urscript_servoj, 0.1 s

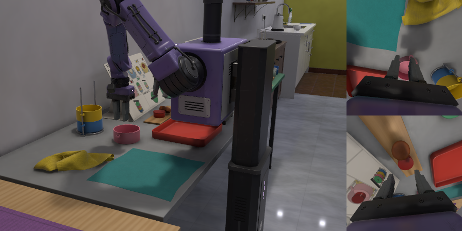R joints 139 94 37 117 -51 -93 -23, 415 -362 119, 5 31 -95, -96 28 4, 54. L joints 146 9 38 123 -29 -49 -14, 373 70 132, 0 0 -100, 100 -1 0, 27. Torso joints 732. Base. Camera -354 1262 577, 38 -88 -30, -92 -40 1
servoj([2.4280, 1.6362, 0.6481, 2.0375, -0.8949, -1.6243, -0.4016]) # right
rq_move(108) # right
servoj([2.5556, 0.1619, 0.6607, 2.1505, -0.5101, -0.8503, -0.2487]) # left
rq_move(182) # left
set_torso([0.732])
set_base([0.000, 0.000, 0.0000])

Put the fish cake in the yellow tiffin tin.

servoj([2.4352, 1.7487, 0.6475, 1.9305, -0.7987, -1.6774, -0.6632]) # right
rq_move(75) # right
servoj([2.5557, 0.1611, 0.6607, 2.1503, -0.5102, -0.8504, -0.2482]) # left
set_base([0.000, 0.000, 0.0002])
